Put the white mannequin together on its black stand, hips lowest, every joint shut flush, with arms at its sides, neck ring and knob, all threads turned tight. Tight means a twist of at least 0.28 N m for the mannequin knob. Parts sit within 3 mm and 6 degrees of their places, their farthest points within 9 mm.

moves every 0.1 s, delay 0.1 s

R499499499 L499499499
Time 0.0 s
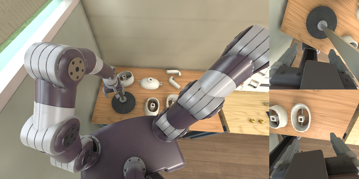C560 R606653333501600500596499527094e569545302 L469660330500600500596500527094e457547291

R493500500 L495499496
R484502502499500500500 L488499491499499500500
R471504504498500501500 L478498483499497499500
R458507506497500501500 L468498475499495499500
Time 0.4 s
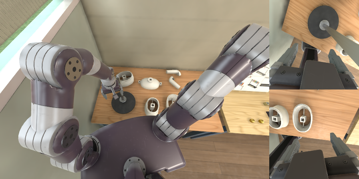C560 R599655334500600499596500527094e566545303 L464660326501600499596500529094e454545289

R450509507497500501500 L461497470499494500500
R446510507497500501500 L458497468498493500500
R446510508498500501500 L458497468499492500500
R446510508499500501460 L458497468500492501500
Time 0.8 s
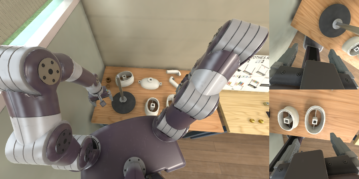C560 R578659338500600494596502527094e557545308 L447659313502600498592499539094e446541281

R445511508499500501460 L458497468500492501500
R445510508500499500472 L460497469501492502500
R445510507501499500500 L467498474501493502500
R446510508 L476498481500495502500
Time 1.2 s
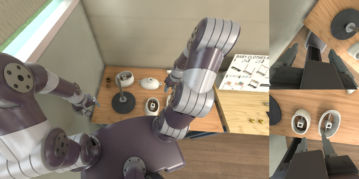C560 R554664342501600493596501527045e546546314 L431658301502600500587498549094e439539272

R446510508503499501500 L486499488
R445510509504499501500 L494499495500499502500
R446510509504499501500
R448510508505500501500
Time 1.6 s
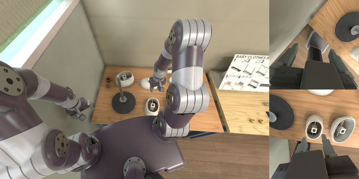C560 R530669346501600498596499529045e533549318 L427658298500600500586500551094e438538270

R457508507505500502500
R468505505504500503500
R481503502
R492501500
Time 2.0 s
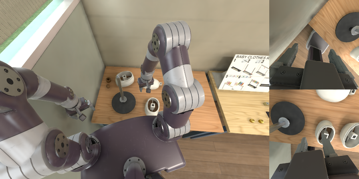C560 R516672348499600503596500529045e524551319 L427658298500600500586500551094e439538270

hold
hold
hold
hold
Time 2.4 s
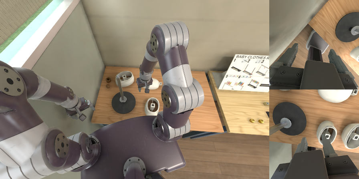C560 R516672349499600503596500529045e524551319 L427658298500600500586500551094e439538270

hold
R501499499 L500499499
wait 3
B501496501
B505486504
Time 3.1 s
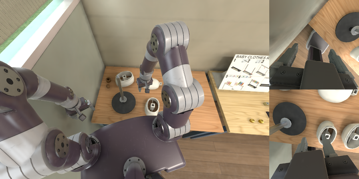C560 R516672349499600503596500529045e525551319 L427658298500600500586500551094e439538270

B509472509
B513460512
B516450515
R503500501 L503499501 B518445517
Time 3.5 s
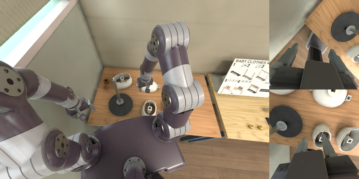C560 R516672349499600503596500528045e523551317 L428658299500600500586500551094e437538269

B519444517
B518447516
B515452515
B512462512
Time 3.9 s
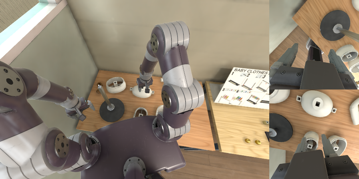C560 R515672348499600503596501529045e522551317 L427658298499600500586501551094e436538268

B508474508
B504488503
hold
L497500497500500499500
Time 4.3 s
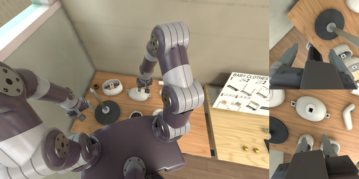C560 R515672348499600503596500529045e524551318 L427658298500600500586500551094e438538269

hold
hold
L502499501
hold
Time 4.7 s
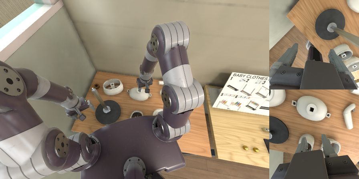C560 R516672348499600503596500529045e524551319 L427658298500600500586500551094e438538270

hold
hold
R492503502502500501500 L495500493498495499500
R482507506504500503500 L489500485495488497500
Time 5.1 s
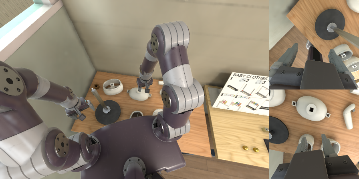C560 R514672349498600504596501529045e524552319 L426658297501600499584500554094e438538270

R469513512506500504500 L481499475491480494500
R459516515509500505500 L476499467490474493500
R459516515510499505500 L476499466492475495500
R465513513509499504500e475512512 L480498468495478497500e492501495
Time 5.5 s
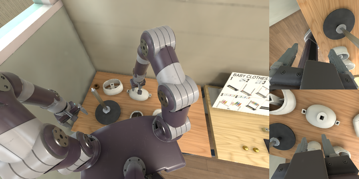C560 R499679355492599515596503529045e515558322 L418658285512599489562501578094e430539268

R468511512508500504500e485505508 L483498470496480497500e486501489
R463513514510500504500e490507500 L480498465496478498500e484500486
R452518518514501504500 L475498454497474499500
R445521521517501503500 L472497445498471501500
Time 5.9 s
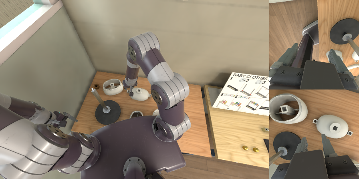C560 R482686361487595529595504530045e503566325 L408657270520598491532502595094e423539261

R442521522518501504500 L472497442499470504500
R445521521519501504500 L474496441500471508500
R451520521519501504500 L476495439499474511500
R461517518516501504500e465535499 L478495440498476512500e505499485
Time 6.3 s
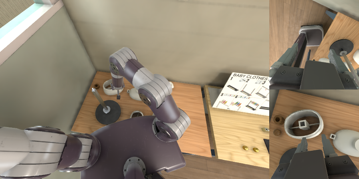C560 R460696371484583553596501528045e486583324 L397656245513599500489501599094e423538247

R472512513512501503500e481517502 L480495444498478512500e504499478
R483508508508500502500e487520497 L483496452497482510500
Re493511497 L488497464497487507500
R499500501 L493497478498492505500
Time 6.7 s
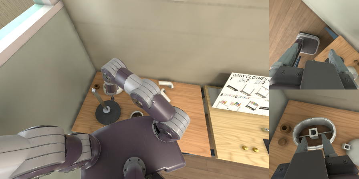C560 R451700375482576563596500527045e479591323 L389655226499600500463500593094e424539239

R501499500 L498497490498496503500
hold
hold
hold
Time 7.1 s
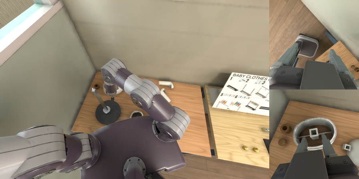C560 R451700375482576563596500528045e479591323 L388655223497600498459500591094e425539239

R498504507501501500500
R495509513
R495516515500500501500
R497520515
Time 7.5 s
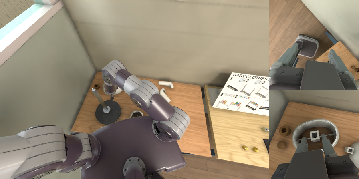C560 R449705380482575563596500527045e479597325 L388655223497600498459500591094e425539239

R497520514
R497518511
R498514508
R499510506
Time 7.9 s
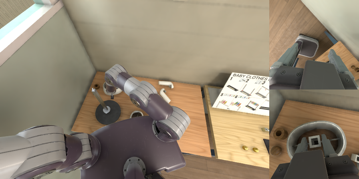C560 R448713385482575563596500527045e479606328 L388655223497600498459500591094e425539239

R500505504
hold
R501499499
R501499499500500500480
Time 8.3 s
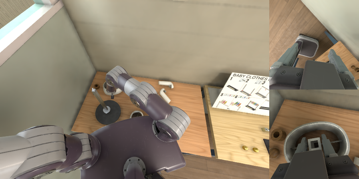C560 R447714386482575563596500527045e480608328 L388655223497600498459500591094e425539239

hold
hold
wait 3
R501490499
R501479499501499500500
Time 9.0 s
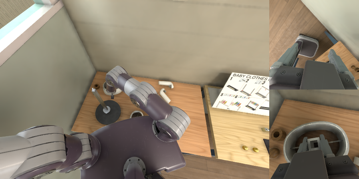C560 R448714386482575563596500527036e480607328 L388655223497600498459500591094e425539239

R501467498502495499500
R502461493502489498500
R504460487503480496500
R505461482504473496500
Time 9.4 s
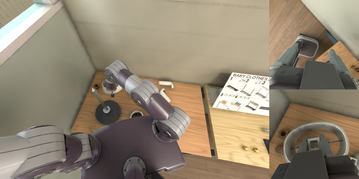C560 R448698382474574562590496544036e483592327 L388655223497600498459501591094e425539239

R506463478504469497500
R507464475504468499500
R509465473503467501500
R510466472503467503500
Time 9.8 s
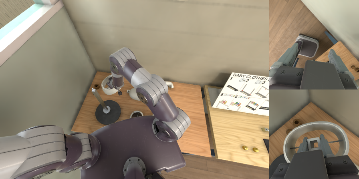C560 R451683372449572547560490579036e494576328 L388655223497600498459500591094e425539239

R511466470503466505500
R512465468502466506500
R513463466502465506500
R514463465502465506500
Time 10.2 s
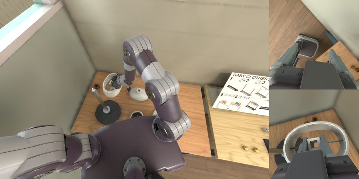C560 R455671360429567522521490597036e508564330 L388655223497600498459500591094e424539239

R516463464503464506500
R517463464503463505500
R519464465503463502500
R521466465502463500500
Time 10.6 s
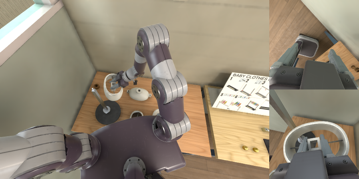C560 R463653343425562479462485591036e517555327 L388655223497600498459500591094e424539239

R521467466502463498500
R522468467502464496500
R522469467502464494500
R522470468503464492500
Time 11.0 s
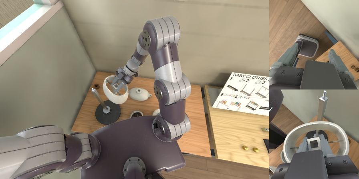C560 R471642330445567450424486564036e518548320 L388655223497600498459500591094e424539239

R521471471503466491500
R519472474502469491500
R515477481502475492500
R511483488502483494500
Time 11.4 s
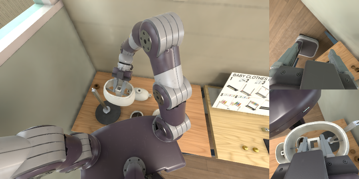C560 R479630318484574435402496521036e515543311 L388655223497600498459500591094e424539239

R507490494501491498500
hold
hold
hold
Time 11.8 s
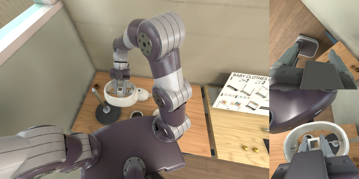C560 R481627316494576435400500509036e515542309 L388655223497600498459500591094e424539239

hold
hold
R496491500
R491481501
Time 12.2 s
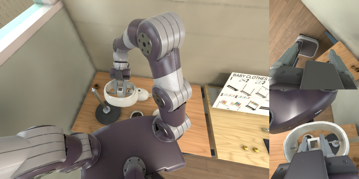C560 R480625316494576435400500509036e515541308 L388655223497600498459500591094e424539239

R484471502
R479464502
R473463503
R469467504
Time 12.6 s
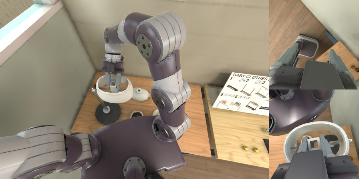C560 R469610318494576435400500509036e513541306 L388655223497600498459500591094e424539239

R463480504
R459493505
R457500505500500501500
R459502504
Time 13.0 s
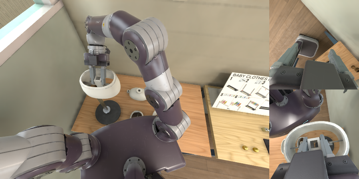C560 R451607319495576435400500508036e504547310 L388655223497600498459500591094e425539239

R469506503
R480510502
R489514501
R496515500
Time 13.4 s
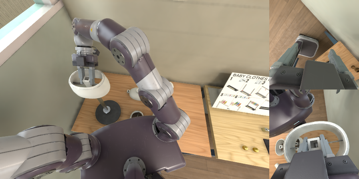C560 R443612320494576435400499509036e496554313 L388655223497600498459500591094e425539239

R500516500
R501516500
R501521500
R502526500
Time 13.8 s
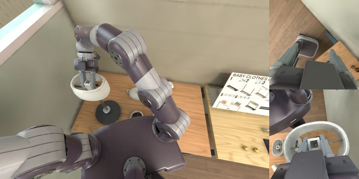C560 R442621320494576435400499509036e494556314 L388655223497600498459500591094e424539239

R501535500
R501542500
R501545500
R501545500
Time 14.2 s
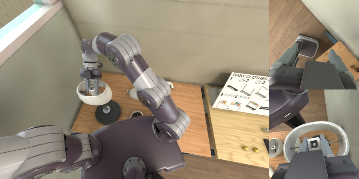C560 R442640320494576435400499509036e491562317 L388655223497600498459500591094e424539239

R501545500
R501545499
R501545500
R501545500
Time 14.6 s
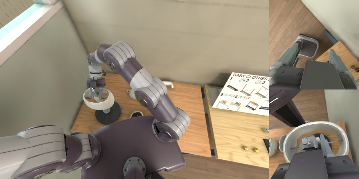C560 R442660320494576435400499509036e486572322 L388655223497600498459500591094e425539239

R501544500
R501545500
R501545500
R501544500
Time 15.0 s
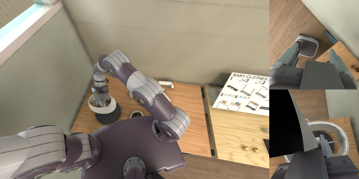C560 R442681320494576435400499509036e482586325 L388655223497600498459500591094e425539239

R501541500
R501536500
R501526500
R502516499
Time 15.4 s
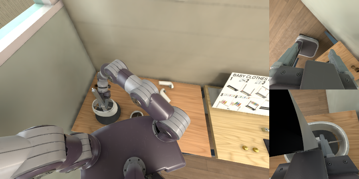C560 R442695320494576435400499509036e480599327 L388655223497600498459500591094e425539239

R501510499
R501507500
R501504500
hold
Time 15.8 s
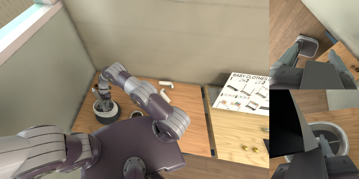C560 R442698321494576435400499509036e479602328 L388655223497600498459500591094e424539239

hold
hold
R501499500
hold
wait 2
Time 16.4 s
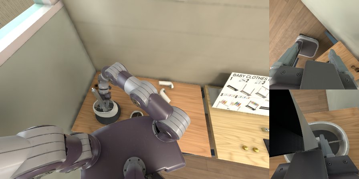C560 R442698321494576435400499509036e480602328 L388655223497600498459500591094e425539239

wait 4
R501500499500500500510
R501501499500500500507
R501502499
hold
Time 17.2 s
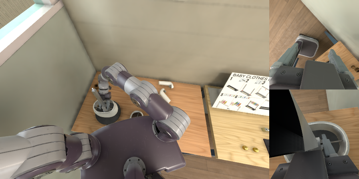C560 R442698321494576435400499509043e479602328 L388655223497600498459500591094e425539239

hold
hold
R502499500
R502495502
R502490506
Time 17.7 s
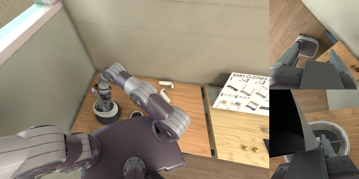C560 R443698321494576435400499509043e480602328 L388655223497600498459500591094e425539239

R502482511
R502475516
R502472520
R505472522
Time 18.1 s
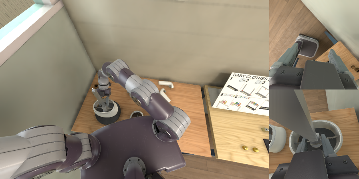C560 R443687329493576435400499509043e482597330 L388655223497600498459500591094e425539239

R514474523499502500500
R525477521499504501500
R537485509498504502500
R546493496497504502500
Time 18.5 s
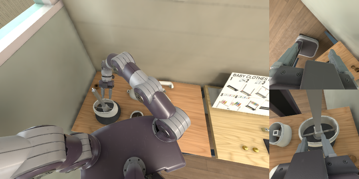C560 R453679335489575434401498514043e490588334 L388655223497600498459500591094e425539239

R549499486496503502500
R548503481497501502500
R546509478498501501500
R545514477499501500500
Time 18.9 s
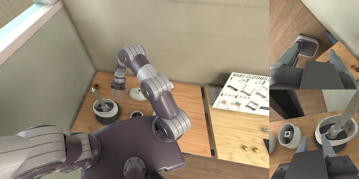C560 R475682328484571432402495518043e501581337 L388655223497600498459500591094e424539239

R544517476500502499500
R542520476501502498500
R541523475502501498500
R539525474503501497500
